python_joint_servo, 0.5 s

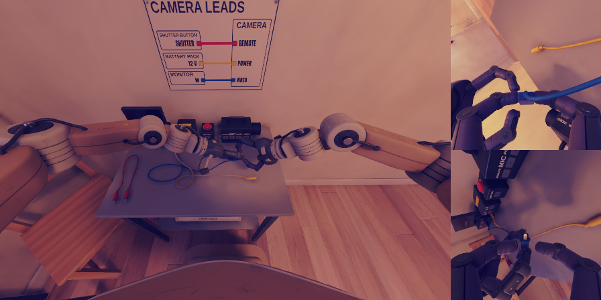R joints 68 38 -75 111 -47 -20 -85, 443 -58 122, 36 63 -69, -50 -49 -71, 24, tips 0 -21 130, 0 20 131. L joints 78 22 -97 87 -24 8 34, 439 -52 111, 9 -82 -56, 50 52 -69, 15, tips 0 17 129, 0 -15 130. Torso joints 429. Base. Head 0 50. Camera 106 0 564, 64 0 -77, 0 -100 0
right.servo_j([1.193, 0.661, -1.317, 1.937, -0.818, -0.355, -1.477])
right.gripper.move(0.024)
right.move_thumb(0.000, -0.021, 0.130)
right.move_index(0.000, 0.020, 0.131)
left.servo_j([1.356, 0.382, -1.693, 1.515, -0.426, 0.146, 0.599])
left.gripper.move(0.015)
left.move_thumb(0.000, 0.017, 0.129)
left.move_index(0.000, -0.015, 0.130)
torso.move(0.429)
base.move(0.000, 0.000, 0.000)
head.move(-0.002, 0.873)

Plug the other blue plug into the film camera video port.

right.servo_j([1.128, 0.882, -1.211, 2.138, -0.811, -0.409, -1.018])
right.gripper.move(0.025)
left.servo_j([1.408, 0.405, -1.707, 1.609, -0.509, -0.089, 0.690])
left.gripper.move(0.000)
left.move_thumb(0.000, 0.000, 0.119)
left.move_index(0.000, 0.012, 0.111)
